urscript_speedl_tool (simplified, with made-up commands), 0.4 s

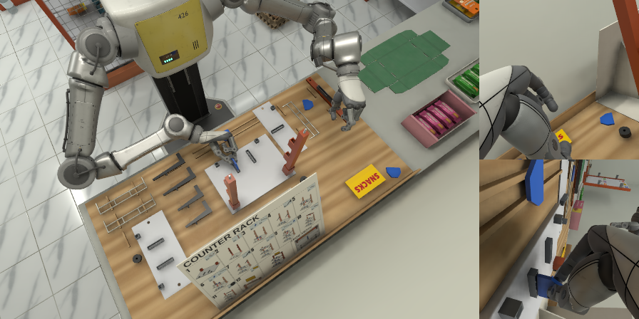R -42 856 352, 50 49 -71, 83 -4 56, 0, tips 17 41 133, 18 56 135, 7 49 68, -11 47 60. L 299 721 417, -11 89 -44, -26 40 88, 29, tips 15 -19 122, 17 -82 124, 7 -47 80, -11 -43 71. Base. Camera 1701, -2 92 38, 100 2 0

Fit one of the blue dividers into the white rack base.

right: speedl(in_tool([0.019, -0.001, 0.009, 0.00, 0.00, 0.00]), a=5)
right: rq_move(254)
right: set_thumb([0.000, 0.000, 0.000])
right: set_index([0.000, 0.000, 0.000])
right: set_middle([0.000, 0.000, 0.000])
right: set_ring([0.000, 0.000, 0.000])
left: speedl(in_tool([0.000, 0.000, 0.000, 0.00, 0.00, 0.00]), a=5)
left: rq_move(184)
left: set_thumb([0.000, 0.000, 0.000])
left: set_index([0.000, 0.000, 0.000])
left: set_middle([0.000, 0.000, 0.000])
left: set_ring([0.000, 0.000, 0.000])
set_base([0.000, 0.000, 0.000])
